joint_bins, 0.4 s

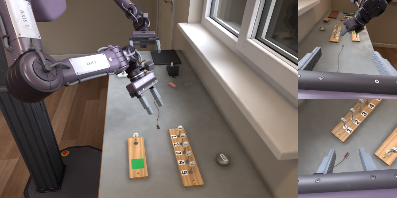R joints 18 43 -61 108 -3 -87 -71, 448 -210 101, 45 -40 -80, -70 -71 -4, 50. L joints 57 59 -95 95 -13 44 -137, 442 81 207, 1 -96 -27, -100 -1 1, 110. Torso joints 846. Camera 353 -861 577, 9 83 -56, 99 -11 0

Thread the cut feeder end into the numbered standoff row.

146 92 111 83 146 100 160 116 128 128 128 128 128 128 128 255 128
